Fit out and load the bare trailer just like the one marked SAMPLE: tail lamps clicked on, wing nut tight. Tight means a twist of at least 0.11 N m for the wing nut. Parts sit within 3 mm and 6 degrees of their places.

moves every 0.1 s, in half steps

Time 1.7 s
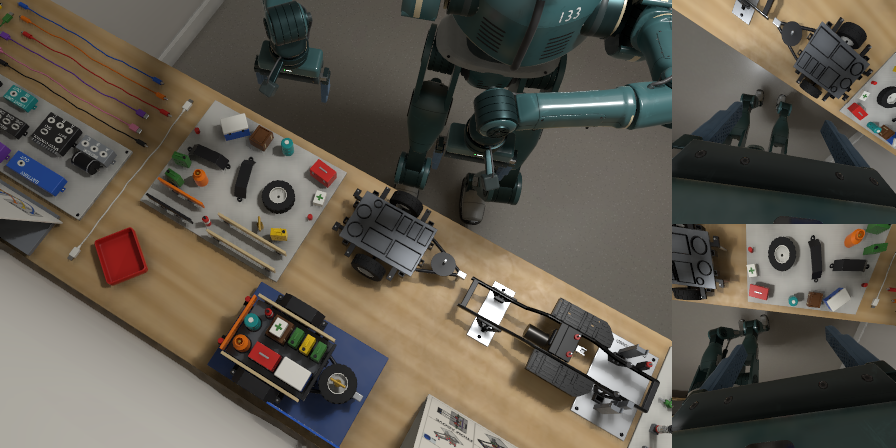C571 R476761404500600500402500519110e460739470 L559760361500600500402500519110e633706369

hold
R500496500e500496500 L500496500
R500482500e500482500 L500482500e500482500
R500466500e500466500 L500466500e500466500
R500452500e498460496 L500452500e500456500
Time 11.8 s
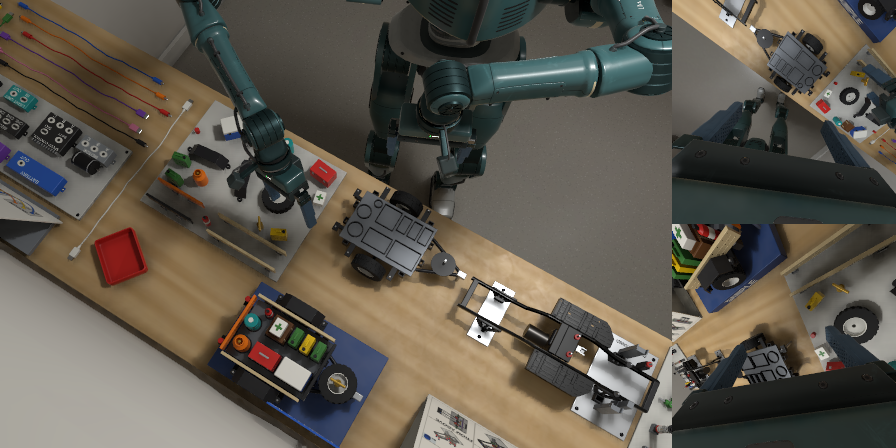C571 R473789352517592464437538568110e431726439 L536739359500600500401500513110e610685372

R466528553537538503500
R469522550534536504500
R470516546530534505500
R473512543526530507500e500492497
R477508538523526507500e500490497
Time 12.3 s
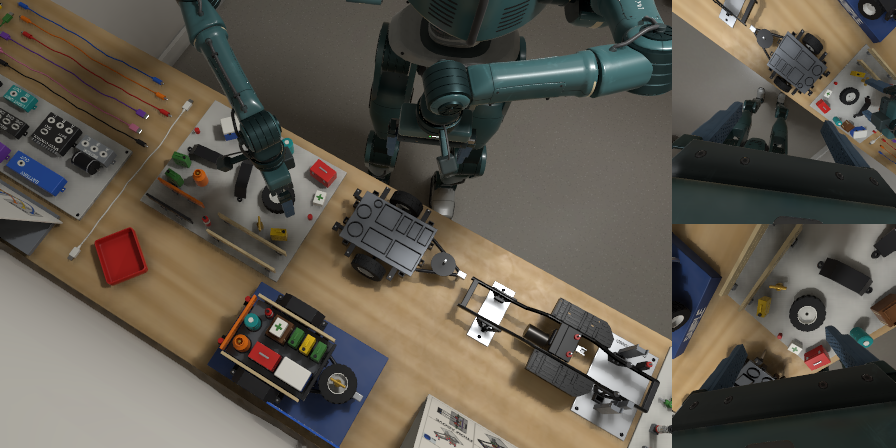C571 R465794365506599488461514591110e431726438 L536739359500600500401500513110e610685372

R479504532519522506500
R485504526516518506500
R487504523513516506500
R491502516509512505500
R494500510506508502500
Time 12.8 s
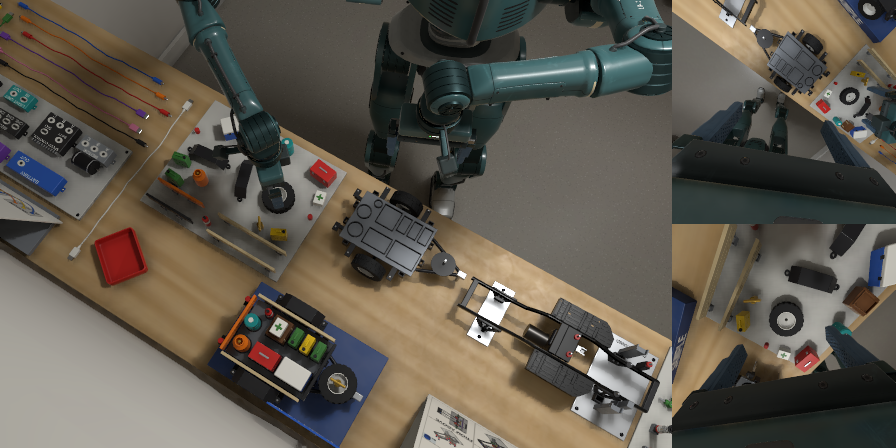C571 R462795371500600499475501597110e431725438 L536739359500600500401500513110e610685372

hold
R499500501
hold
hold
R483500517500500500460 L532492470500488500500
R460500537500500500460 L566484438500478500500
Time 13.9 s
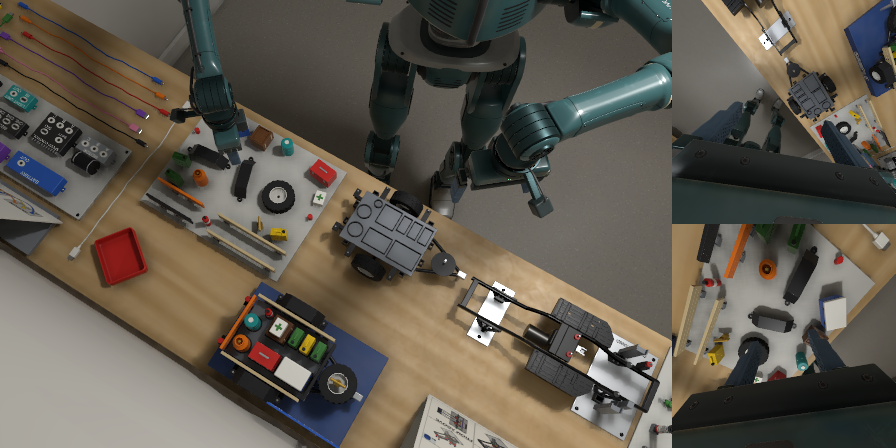C571 R437795393500600499476501597061e430721463 L564732337499600500402499482110e629684372

R409504579500500500461 L599480448499474499500
R409514579e516490570 L600480453500474500500
R413526578e513498554 L602480457500472500500
R425548567 L603480465500472500500
R441566552 L597480471499476499500
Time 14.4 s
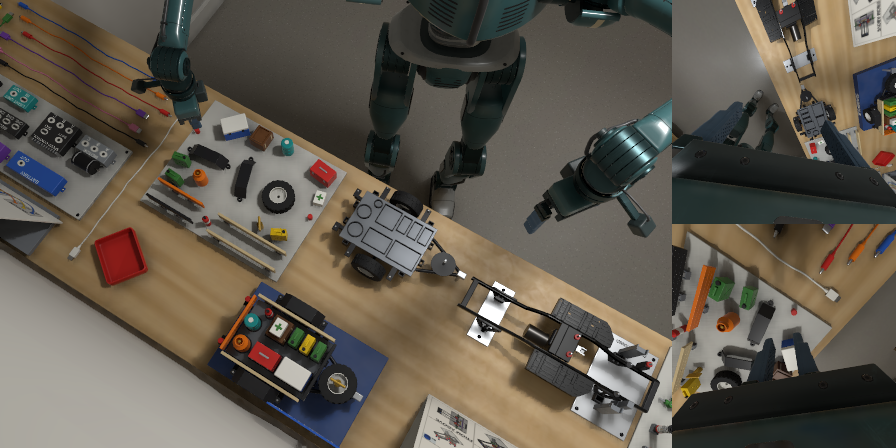C571 R415803412500600499476501597026e434719479 L591727326499600499409499459110e645685375

R465566533 L563490483500484497500
R485552514 L522496493
R495530503
hold
R500500500
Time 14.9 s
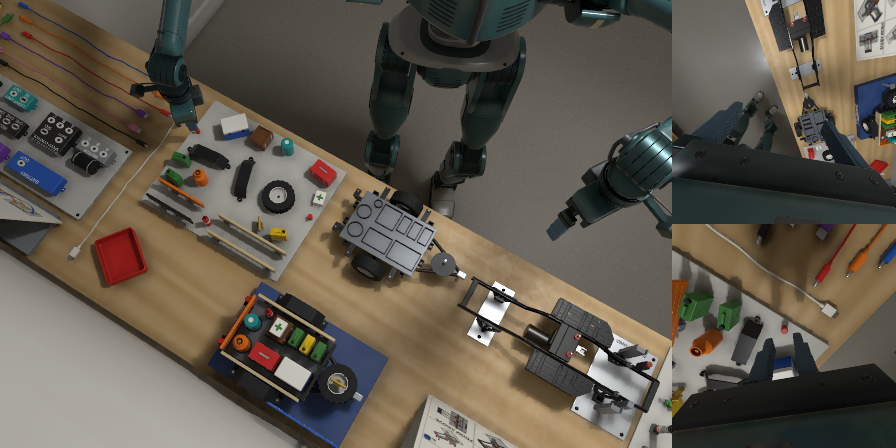C571 R411812415500600500476500597026e433719477 L597726325500600499411500454110e649685377

hold
R500504500
R500528500499500499500
R501552501
R501560501
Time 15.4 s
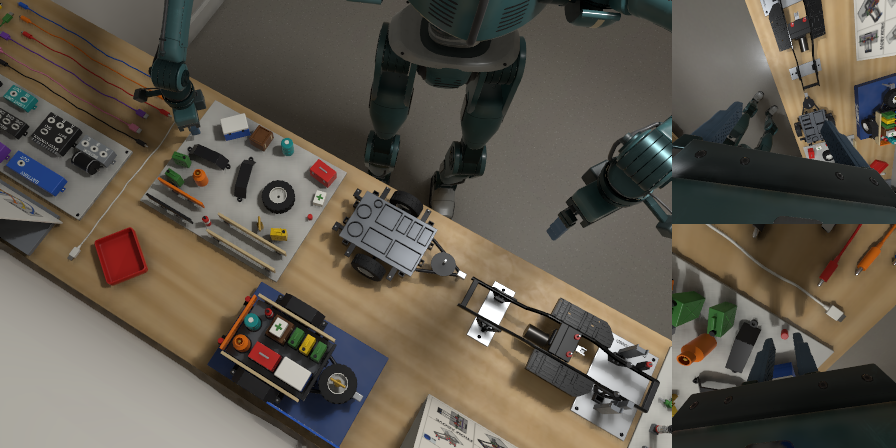C571 R412819415500600499476501597026e432720474 L597726325501600499411500454110e649685377

R499552501
R500530500
R500510500
hold
R500500500499500501474
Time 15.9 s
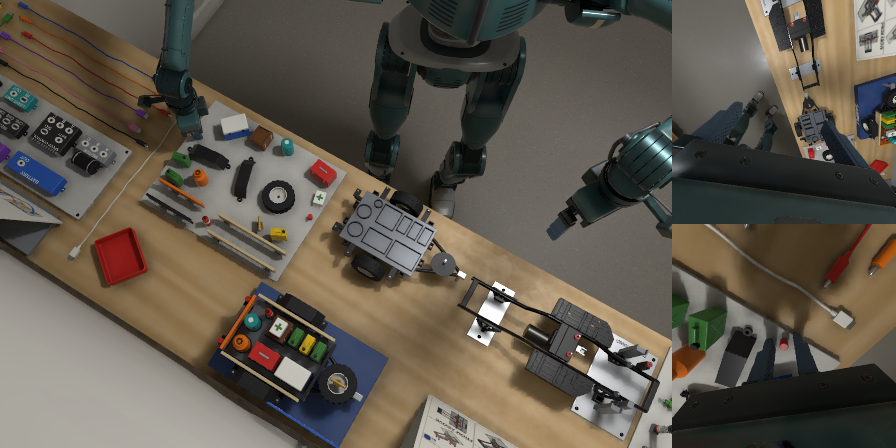C571 R411824415500600499476501597026e431721469 L597726325501600499411500454110e649685377

hold
R500500500500500500500
hold
hold
hold
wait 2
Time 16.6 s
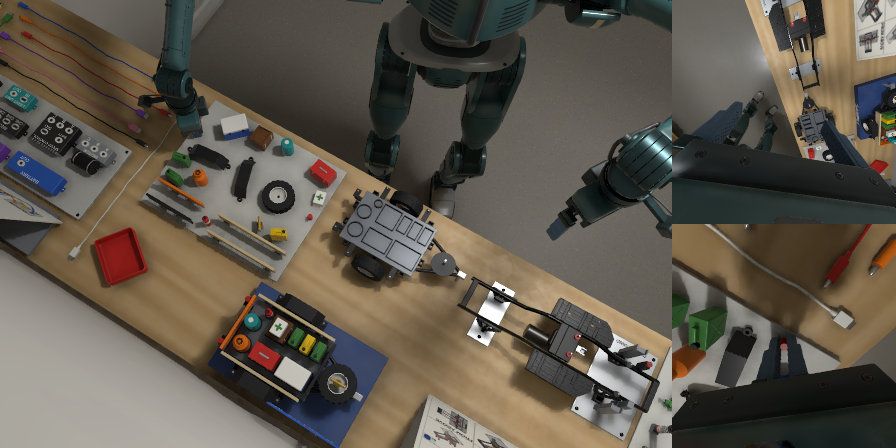C571 R411824415500600499476501597011e431721470 L597726325501600499411500454110e649685377

R500474500
R501444499
R511414496
R525398490e514492550
R551404476e512500537
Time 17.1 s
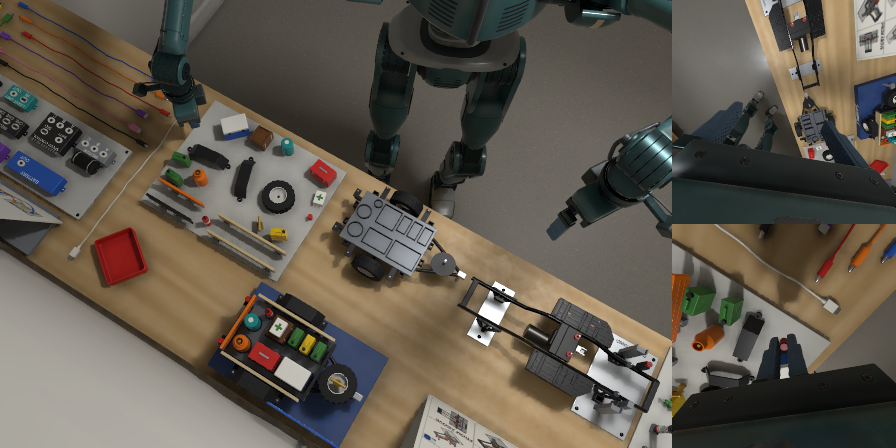C571 R414808414500600498476502597011e434719479 L597726325501600499411500454110e649685377

R578422463
R599452454
R610474451
R614490449
R616498447
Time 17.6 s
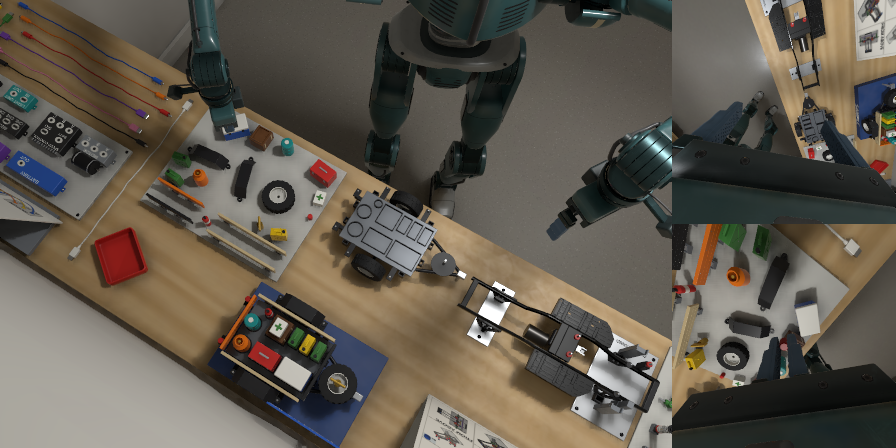C571 R439796403500600499476501597011e432719475 L597726325501600499411500454110e649685376

R614500446
R613500448
R614500449
R614500449
R614500446
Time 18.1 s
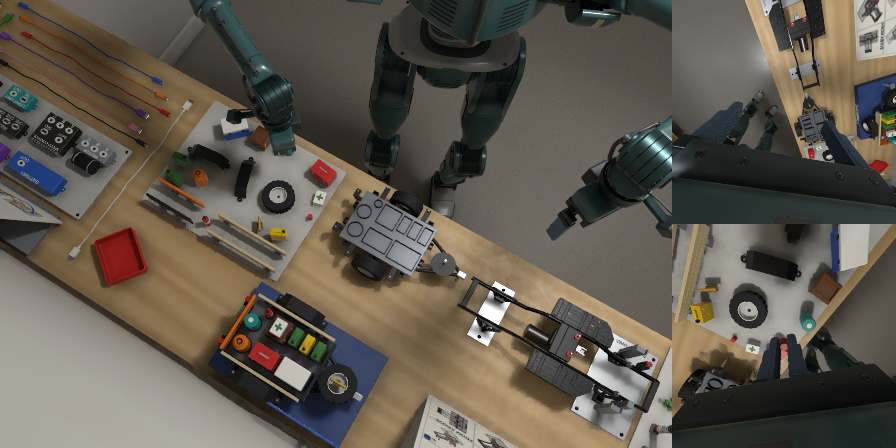C571 R470796389500600499476501597011e430724450 L597726325501600499411500454110e649685377

R614500446e518516377
R613504448e532514373
R610508448e542514377
R606524452
R594540457
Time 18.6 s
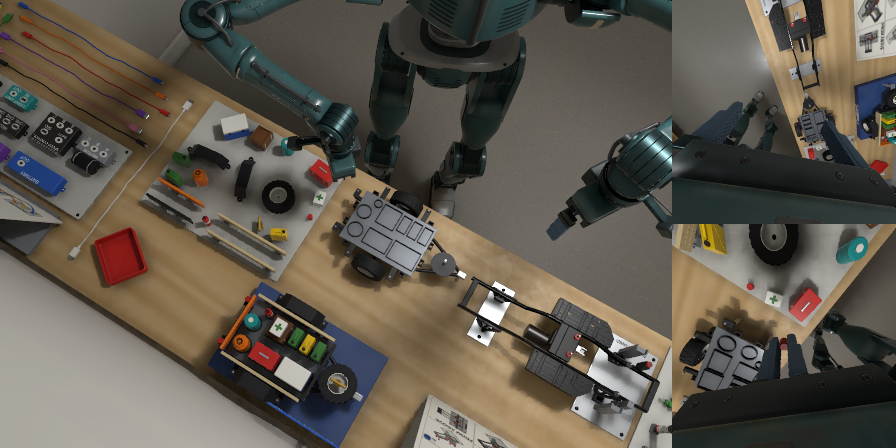C571 R500799375500600499476501597011e439729418 L597726325501600499411500454110e649685377

R563548471
R532544485
R510528495
hold
hold
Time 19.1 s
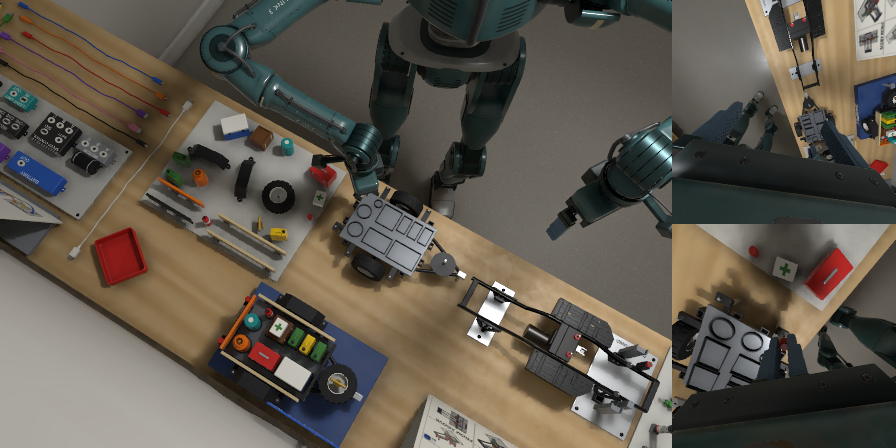C571 R509807371501600499476501597011e446735409 L597726325501600499411500454110e649685377

hold
R499508499
R497514500
R497512500
hold
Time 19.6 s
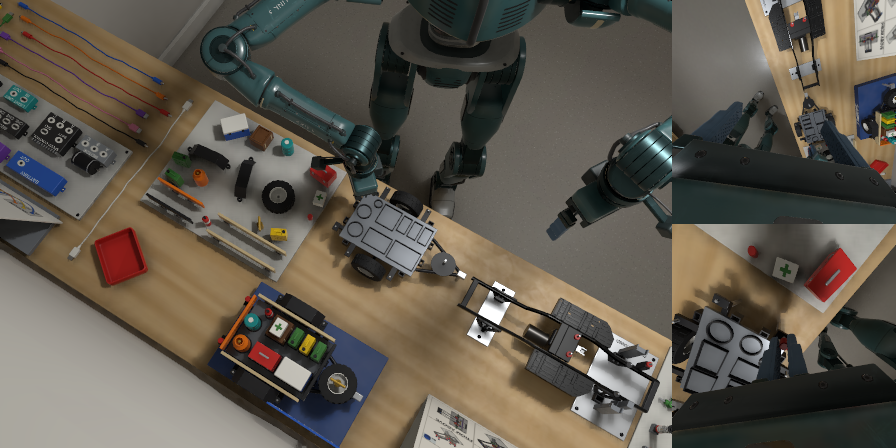C571 R508809371501600499476501597011e446735409 L597726325501600499411500454110e649685377

hold
hold
R501508501
R503516500
R501518499
R500516500
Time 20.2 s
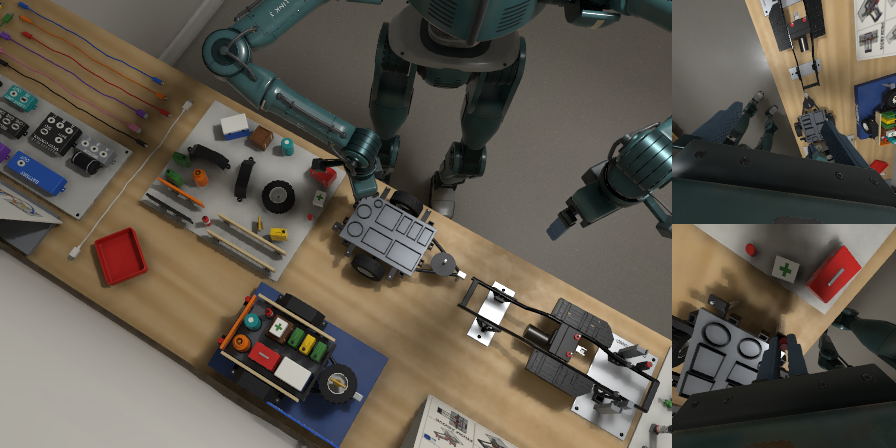C571 R508812371501600499476501597011e446737409 L597726325501600499411500454110e649685377

R501512501500500500500
hold
hold
R501504501
R501498501
hold
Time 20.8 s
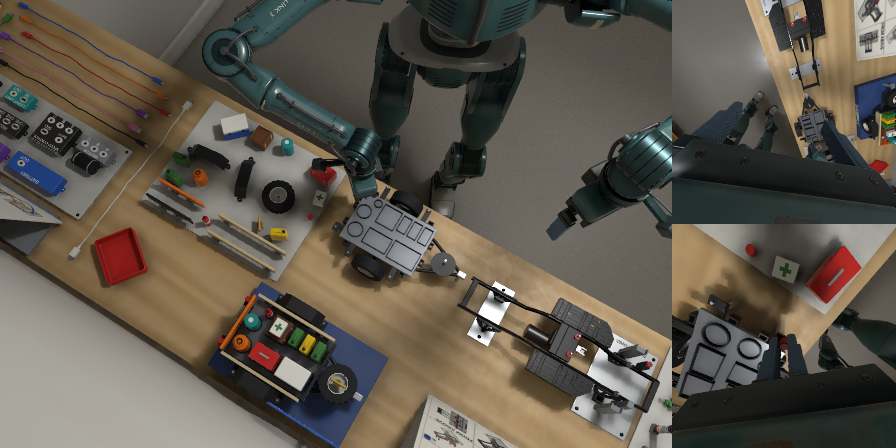C571 R508812371500600499476501597011e446737409 L597726325501600499411500454110e649685377

hold
hold
hold
R501498501500500500515
R501498501500500500509
R500498500
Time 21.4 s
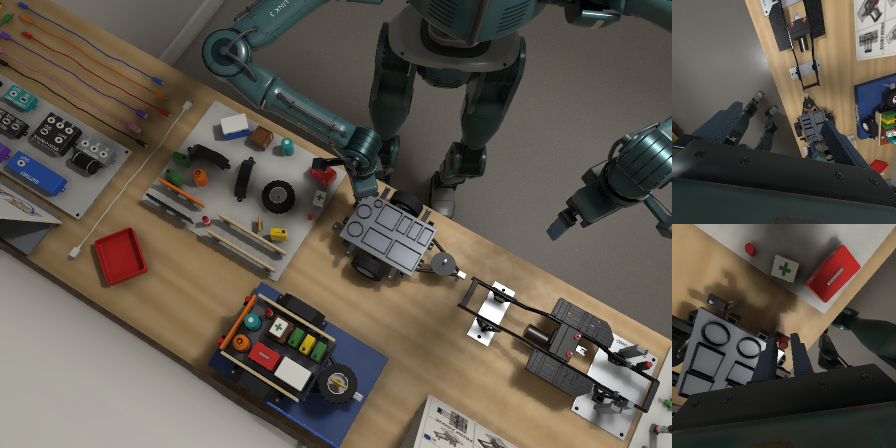C571 R509811371500600499476501597020e446737409 L597726325500600499411500454110e649685377

hold
hold
hold
R497480497
R488462495500500500506
R458462481
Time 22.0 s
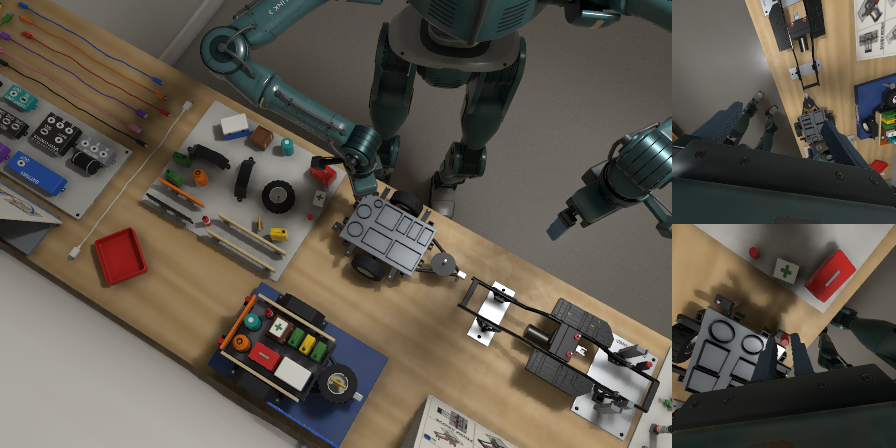C571 R508807370500600499476501597023e445735409 L597726325501600499411500454110e649685377

R423476469e472472534
R400490460
R394500457
R414510464
R443514477
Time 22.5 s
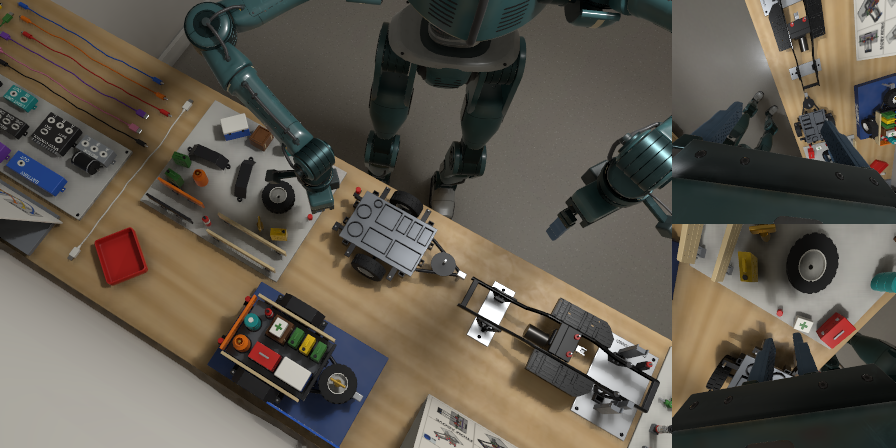C571 R484805361501600499476501597026e439731418 L597726325501600499411500454110e649685377

R472510489
R490504496
hold
hold
R500524500
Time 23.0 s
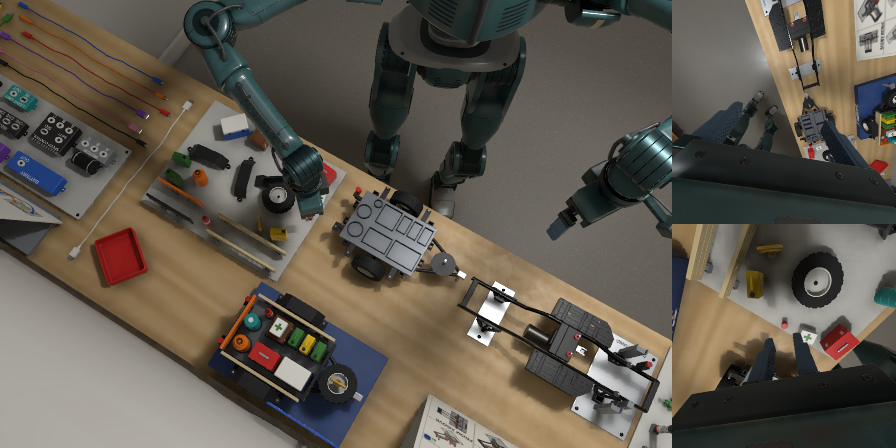C571 R481806359500600499476501597026e439731419 L597726325501600499411500454110e649685377

R500548500
R501564501
R501566501e512522487
R500560500e512518487
R500546500500500500500
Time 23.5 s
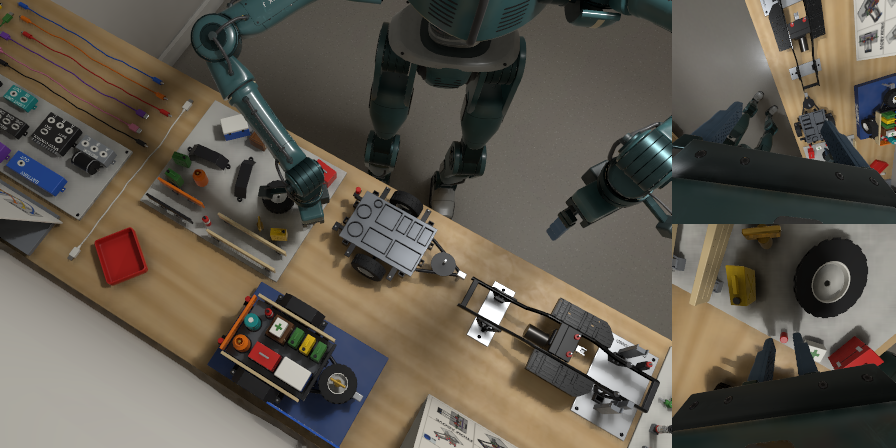C571 R481821359500600499476501597026e441736416 L597726325501600499411500454110e649685377

R500526500
hold
hold
R500500500500500500474
R500500500
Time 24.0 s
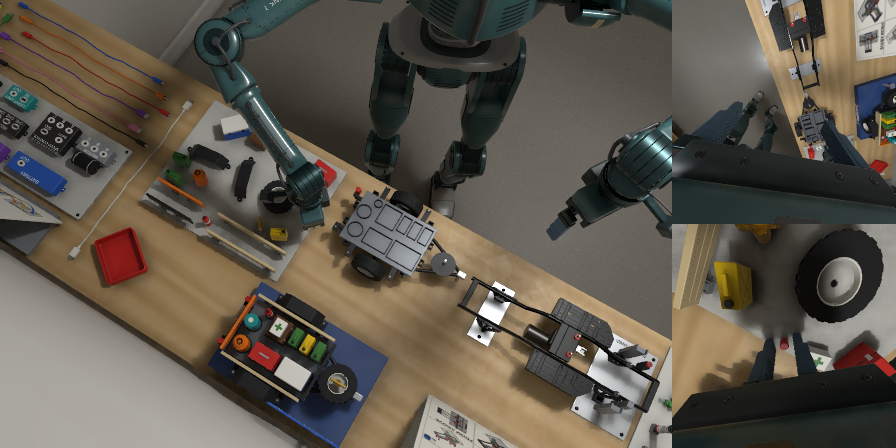C571 R481825359500600499476501597021e442738416 L597726325501600499411500454110e649685377

hold
hold
hold
hold
R500474500
R500448500
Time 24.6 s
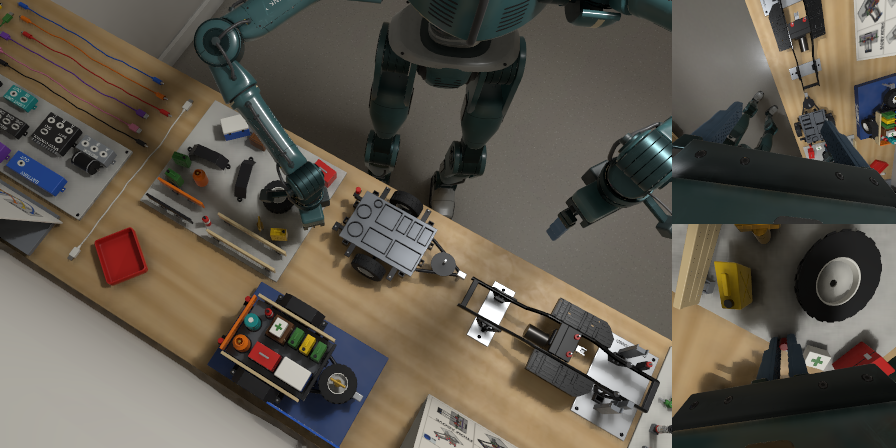C571 R481823360500600499476501597011e442737416 L597726325501600499411500454110e649685377

R504432496
R515434489
R542448470
R565466456e535494443
R564484458e539496441
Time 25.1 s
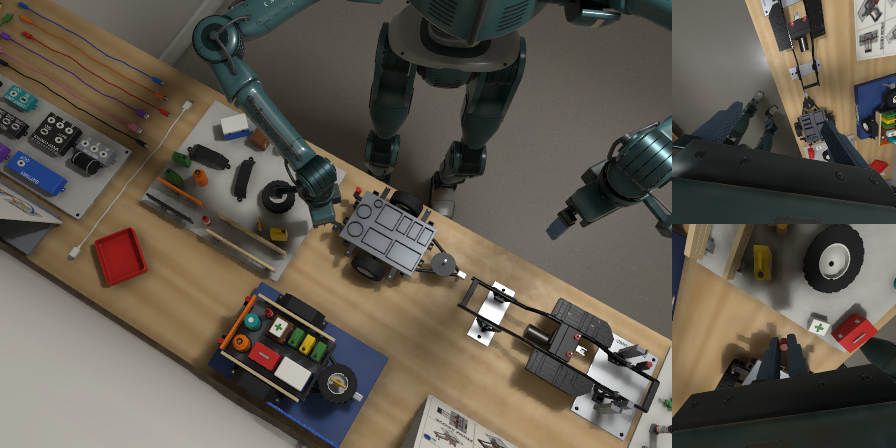C571 R489808354501600500476501597011e444733411 L597726325501600499411500454110e649685377

R550494467
R526500483
R508500494
hold
hold
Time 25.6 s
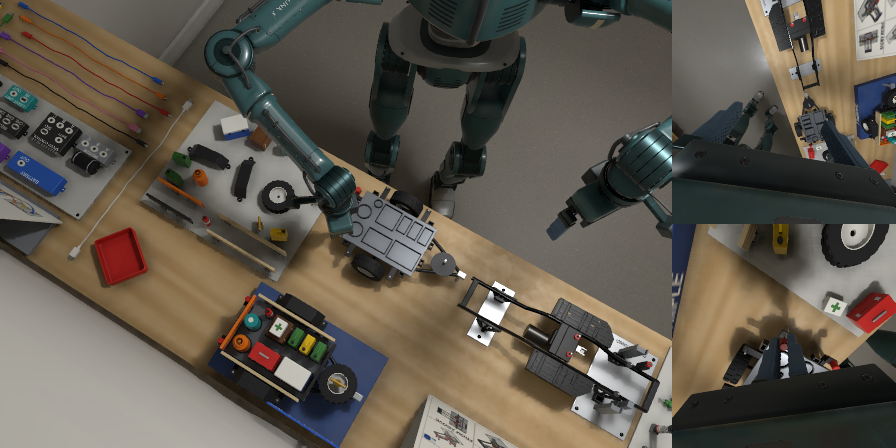C571 R496808350501600500476501597011e448733405 L597726325501600499411500454110e649685377

R499508501
R499514501
R499512501
hold
hold
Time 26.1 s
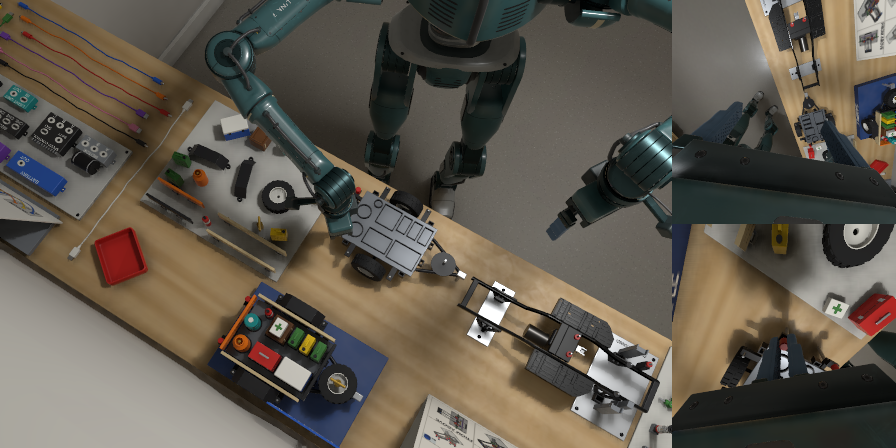C571 R495810350501600499476501597011e449734405 L597726325501600499411500454110e649685377

hold
R500508500
R501514499
R501518499
R500516500
R500514500
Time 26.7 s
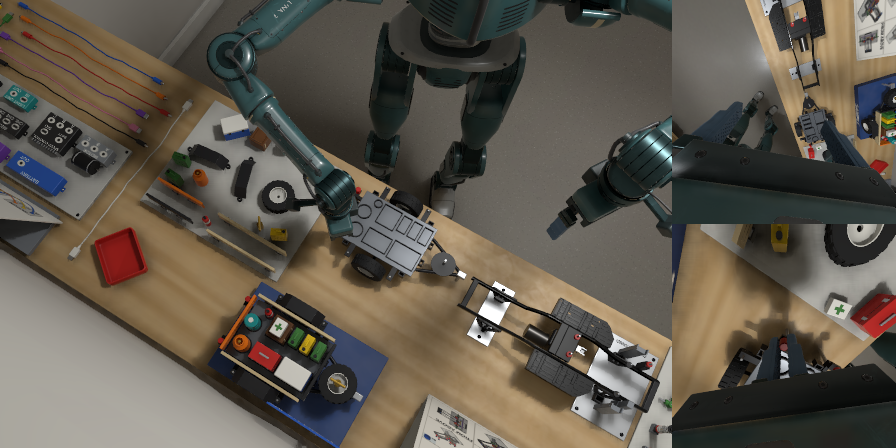C571 R495812350500600499476501597011e449735405 L597726325500600499411500454110e649685377

hold
hold
R500506500
R500498500
hold
hold
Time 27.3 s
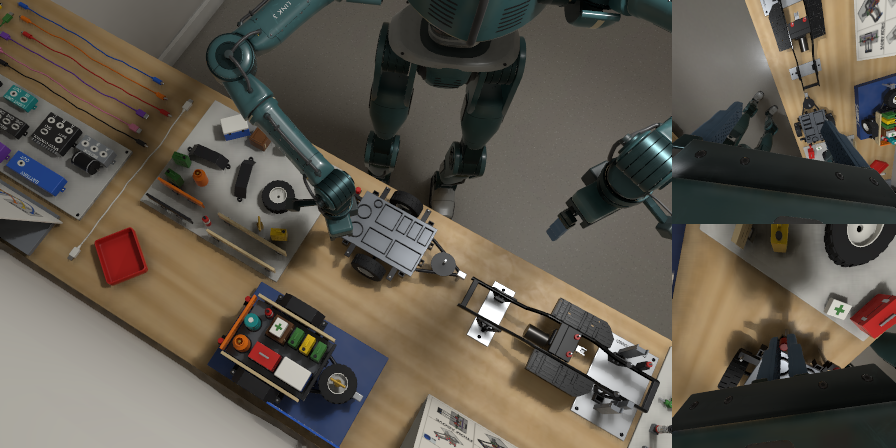C571 R495812350501600500476500597011e449735405 L597726325501600500411500454110e649685377

hold
R500498500499500499515
R500498500500500500509
hold
hold
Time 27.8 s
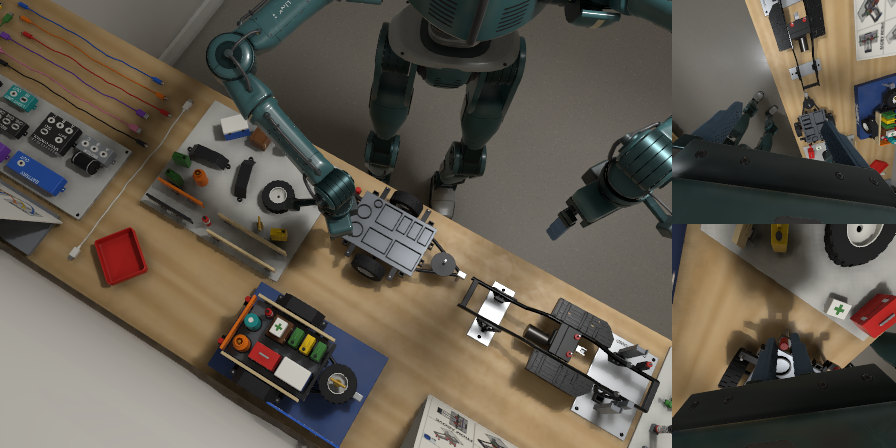C571 R496811350501600499476501597020e449735405 L597726325500600499411500454110e649685377

hold
hold
R499476501
R493452505500496500522
R466440521500482500500
R437444541500464500500
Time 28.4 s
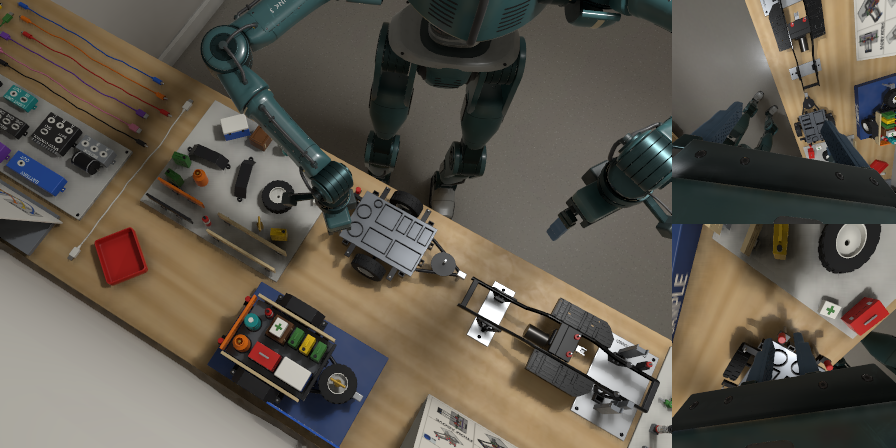C571 R493803352501600499471501596032e446731408 L597726325500600499411500454110e649685377

R413458556500448500500
R401476564500440500500
R394490569501436501500e453480605
R392498570503434500500e464480601
R392506570503434500500
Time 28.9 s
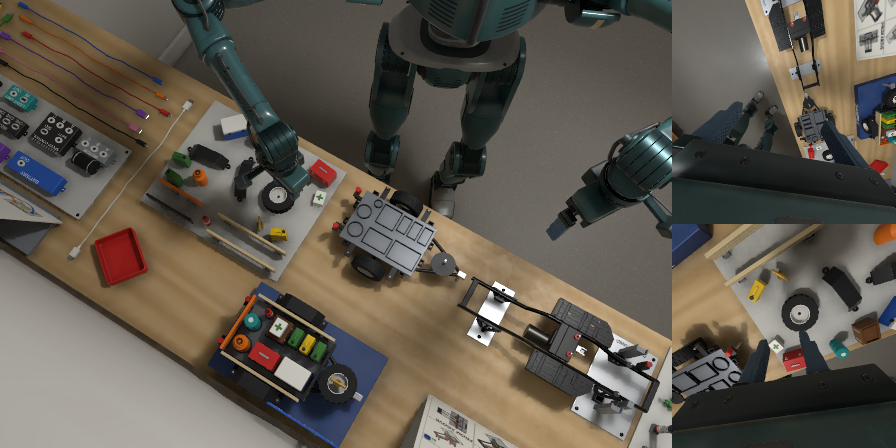C571 R467797368500600499426501567042e433725434 L597726325500600499411500454110e649685377

R395514567500436500500
R402534563500438500500
R415550553500446500500
R443556538501464501500
R473550519501482501500
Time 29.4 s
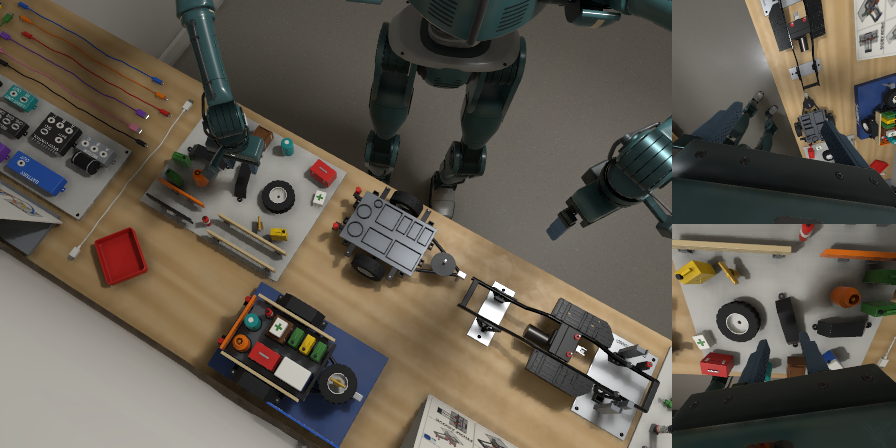C571 R443806383501600499403501525042e430724452 L597726325500600499411500454110e649685377

R493532505
hold
R500500500499500501500
hold
hold
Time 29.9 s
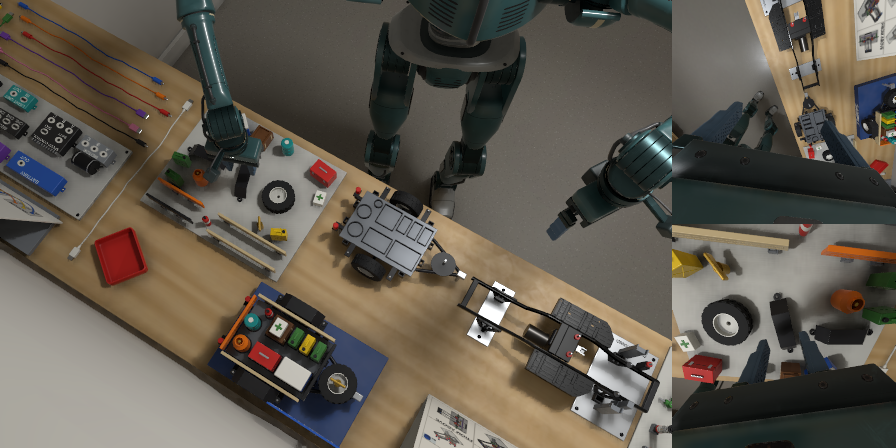C571 R442810384500600499402500522042e430725452 L597726325501600499411500454110e649685377

R499526499
R497550497
R499556499
R500544500
R500526500
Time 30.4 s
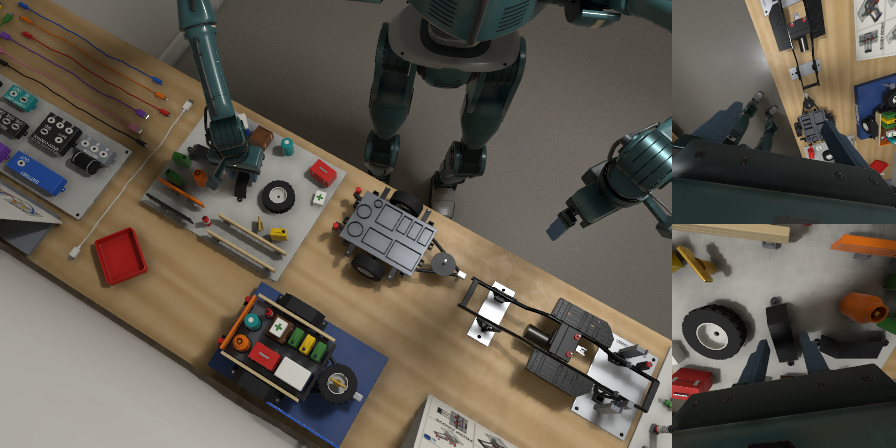C571 R442820384500600499402500522042e430728448 L597726325501600499411500454110e649685377

hold
R500500500
R500498500500500500460
R500498500500500500460
R500500500500500500463
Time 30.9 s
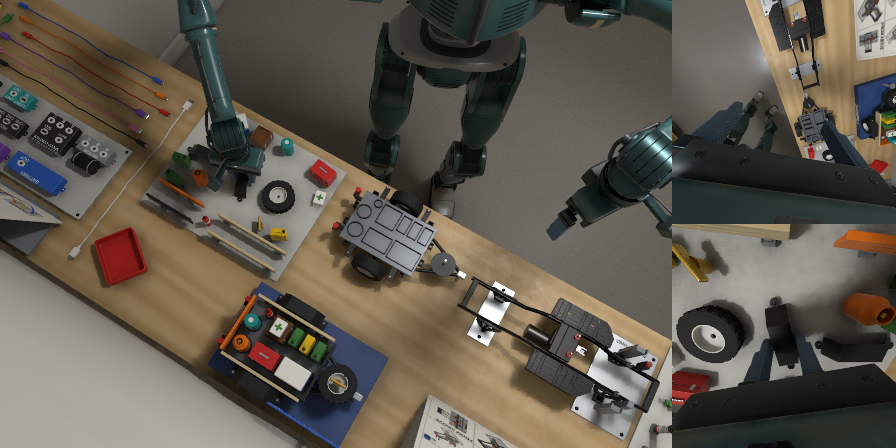C571 R442821384500600499402500522028e430728447 L597726325501600499411500454110e649685377

R500500500
hold
hold
R500474500
R501442499
R508410497500496500500
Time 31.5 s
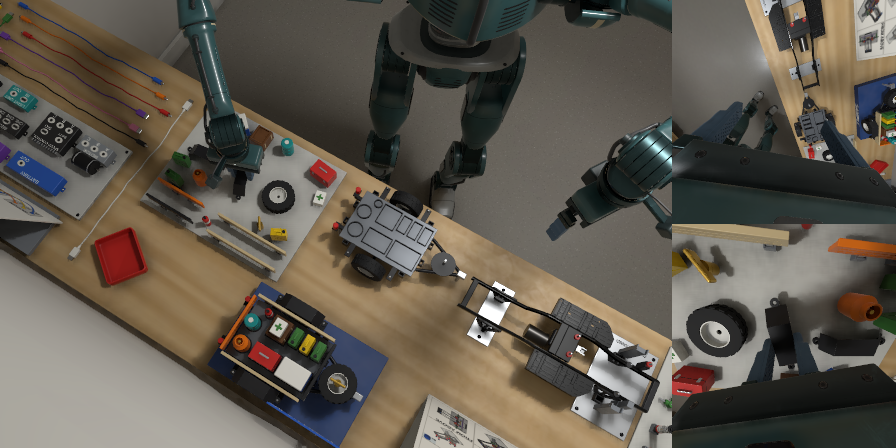C571 R442816383500600499402500522027e430726449 L597726325501600499411500454110e649685377

R522394496500490500500
R555402490501476499500
R587426483501464499500
R611454478501454499500e501498448
R622476474500452500500e507502429
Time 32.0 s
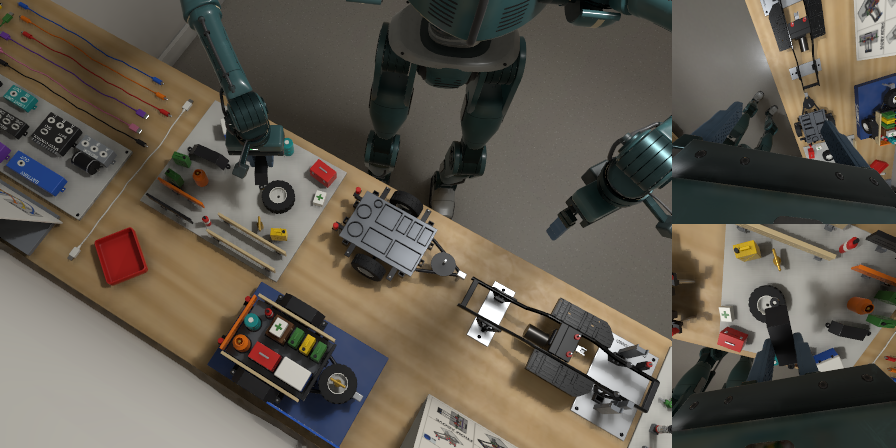C571 R459794380501600499400501497027e430724448 L597726325501600499411500454110e649685377

R624490474500450500500e513504413
R627498476501450499500e520508405
R626500475500452500500e530508396
R626500475500452500500
R626500475500452500500
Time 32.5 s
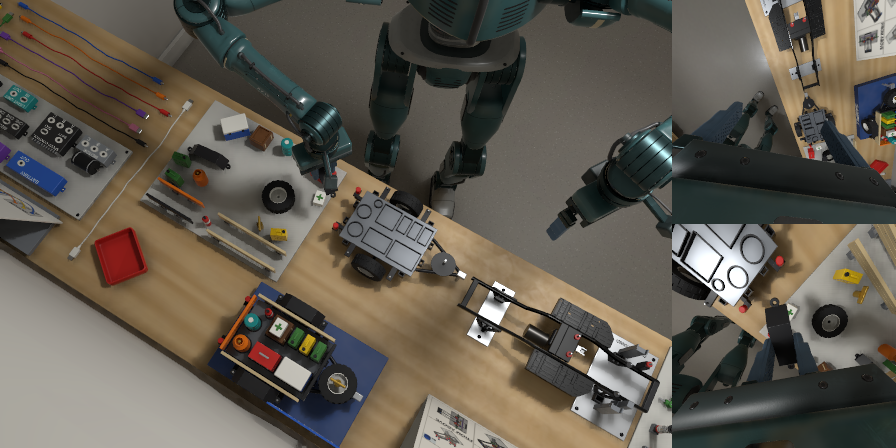C571 R492793374500600500411500454027e437725422 L597726325501600499411500454110e649685377

R624500474501452499500
R624502474501452499500e573510396
R626508475499452499500e586508400
R618520476499456499500e585514415
R608532478499462499500e586522429
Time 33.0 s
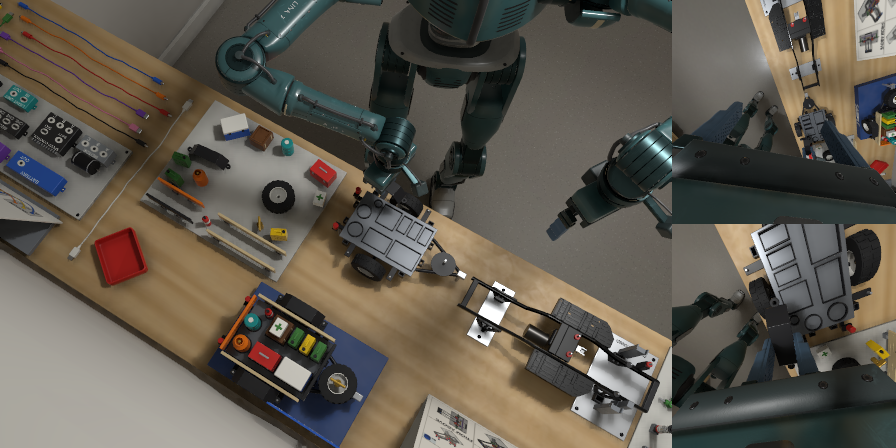C571 R526795367500600500439501421027e457729395 L597726325501600499411500454110e649685377

R574542485500478500500e564524455
R539544492500490500500
R514528496
R503510500499500499500
hold
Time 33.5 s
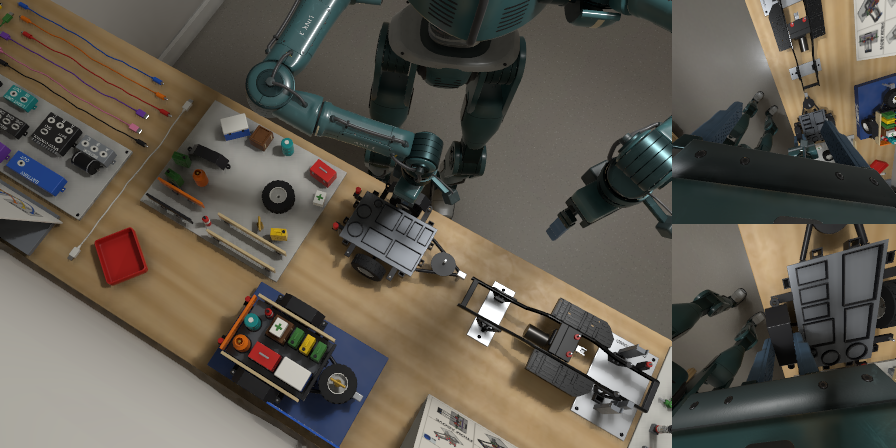C571 R537803365500600500448501414027e467733389 L597726325501600499411500454110e649685377

hold
R499508501
R499516501
hold
R500504500
